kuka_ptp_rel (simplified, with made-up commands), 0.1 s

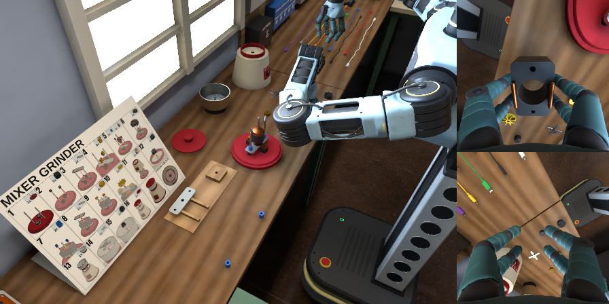R joints 68 75 -57 110 -91 103 68, 430 -355 201, 0 0 -100, -83 56 0, 36, tips 19 -26 131, 19 26 131, -19 26 131, -19 -26 131. L joints 67 16 -82 100 -112 95 105, 396 -13 68, 0 0 -100, 92 39 0, 51, tips 19 33 130, 19 -34 131, -19 -33 131, -19 34 131. Torso joints 667. Base. Camera 147 926 815, 35 -62 -70, -87 -49 0

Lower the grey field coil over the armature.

R: GRIP(35.8)
L: PTP_REL {A1 1.68, A2 2.25, A3 1.76, A4 1.38, A5 2.38, A6 1.64, A7 -3.50}
L: GRIP(35.9)
